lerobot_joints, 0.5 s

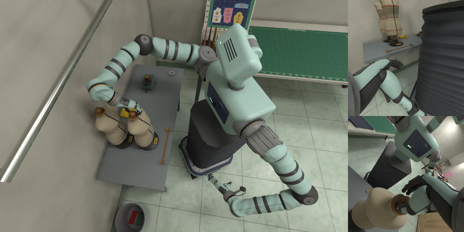R joints 111 47 -97 68 -71 121 29, 478 -125 427, 0 0 -100, -86 51 1, 33, tips 9 17 104, 19 60 105, 3 65 105. L joints -31 57 -7 109 129 -71 -30, 144 295 74, -46 -48 -75, -73 68 0, 81, tips 12 24 95, 18 -102 96, 3 -102 98. Torso joints 273. Base. Camera 424 321 1134, -15 -44 -89, -93 37 -2
{"right_j1.pos": 110.6, "right_j2.pos": 47.3, "right_j3.pos": -96.7, "right_j4.pos": 67.8, "right_j5.pos": -71.3, "right_j6.pos": 121.3, "right_j7.pos": 29.2, "right_grip.pos": 40, "right_thumb_x.pos": 8.9, "right_thumb_y.pos": 17.0, "right_thumb_z.pos": 104.0, "right_index_x.pos": 18.9, "right_index_y.pos": 59.6, "right_index_z.pos": 105.1, "right_middle_x.pos": 2.8, "right_middle_y.pos": 64.6, "right_middle_z.pos": 105.5, "left_j1.pos": -31.2, "left_j2.pos": 56.6, "left_j3.pos": -6.6, "left_j4.pos": 109.3, "left_j5.pos": 128.6, "left_j6.pos": -70.7, "left_j7.pos": -29.6, "left_grip.pos": 100, "left_thumb_x.pos": 12.4, "left_thumb_y.pos": 24.0, "left_thumb_z.pos": 95.3, "left_index_x.pos": 18.1, "left_index_y.pos": -102.0, "left_index_z.pos": 96.3, "left_middle_x.pos": 3.5, "left_middle_y.pos": -102.4, "left_middle_z.pos": 97.6, "t1.pos": 273.4, "forward.pos": 0.0, "left.pos": 0.0, "turn_left.pos": 0.0}

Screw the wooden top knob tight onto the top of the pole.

{"right_j1.pos": 111.9, "right_j2.pos": 44.7, "right_j3.pos": -98.8, "right_j4.pos": 65.3, "right_j5.pos": -74.8, "right_j6.pos": 127.2, "right_j7.pos": 18.9, "right_grip.pos": 46, "right_thumb_x.pos": 12.1, "right_thumb_y.pos": 14.0, "right_thumb_z.pos": 105.0, "right_index_x.pos": 17.8, "right_index_y.pos": 63.8, "right_index_z.pos": 105.3, "right_middle_x.pos": 3.8, "right_middle_y.pos": 64.5, "right_middle_z.pos": 105.5, "left_j1.pos": -31.2, "left_j2.pos": 56.6, "left_j3.pos": -6.5, "left_j4.pos": 109.3, "left_j5.pos": 128.6, "left_j6.pos": -70.7, "left_j7.pos": -29.6, "left_grip.pos": 100, "left_thumb_x.pos": 11.8, "left_thumb_y.pos": 24.3, "left_thumb_z.pos": 95.6, "left_index_x.pos": 17.9, "left_index_y.pos": -101.7, "left_index_z.pos": 95.5, "left_middle_x.pos": 3.5, "left_middle_y.pos": -102.6, "left_middle_z.pos": 97.8, "t1.pos": 273.4, "forward.pos": 0.0, "left.pos": 0.1, "turn_left.pos": 0.0}
